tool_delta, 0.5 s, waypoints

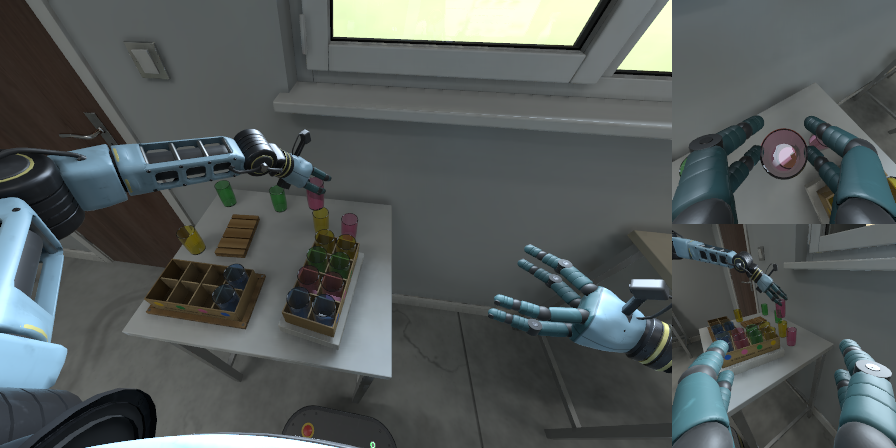R 296 365 194, -69 22 69, 71 2 70, 112, tips 19 -66 131, 19 66 131, -19 66 131, -19 -66 131. L -53 420 531, 47 71 53, 74 1 -67, 41, tips 19 28 131, 19 -28 131, -19 -31 131, -19 31 131. Base. Camera 629, 0 75 66, 100 0 0

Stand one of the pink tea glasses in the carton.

R500500500500500500500 L409479407492499506502t500501500i500499500m500507498r500492498
